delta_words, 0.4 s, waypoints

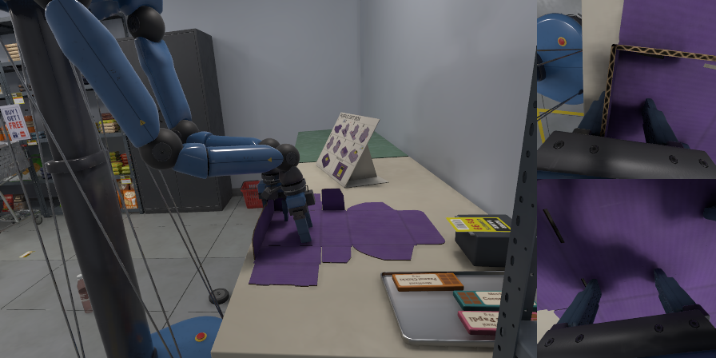R 73 404 813, 19 98 -3, 17 0 99, 80. L -10 408 937, 2 100 0, 98 -2 -17, 50. Base. Camera 1222, -3 28 96, 100 9 0

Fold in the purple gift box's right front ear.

R left 30 up 40 near 30 ccw 1 tipleft 2 close 40 L right 2 down 12 tipleft 1 close 1 B500500500
